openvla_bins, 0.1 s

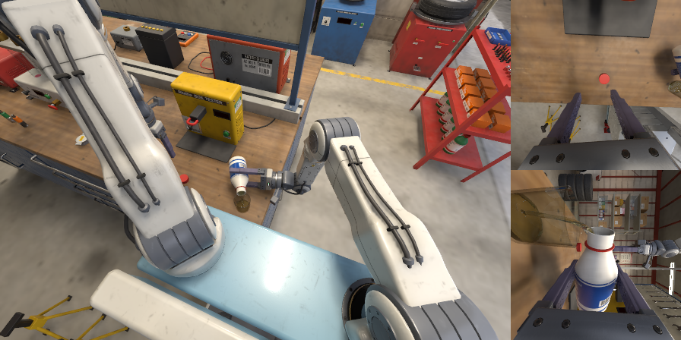R -78 25 733, -99 -8 7, -1 -63 -78, 64. L -318 -61 694, 0 55 83, 97 19 -13, 56. Camera 707, 0 -55 -83

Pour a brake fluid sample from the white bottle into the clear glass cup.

128 127 127 132 129 129 185 128 128 128 128 128 128 179
